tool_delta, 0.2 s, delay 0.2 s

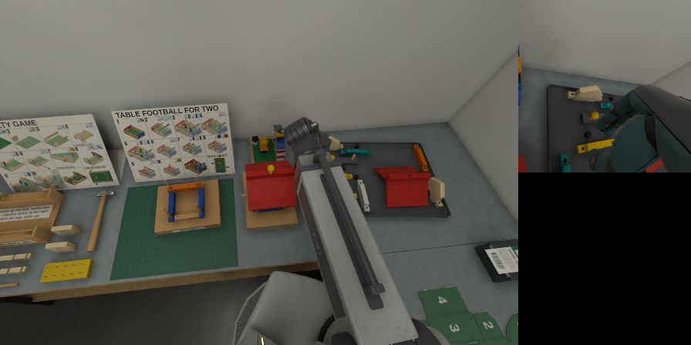R 187 698 505, 7 100 -6, 66 0 75, 26, tips 15 27 122, 24 68 123, 7 68 123, -9 31 78, -18 32 70. Base. Head 29 59. Camera 895, 0 86 52, 100 0 0

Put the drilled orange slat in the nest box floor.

R441581517500500517500t499500500i500500500m500500500r500500499l500500501 B500500500 E499500
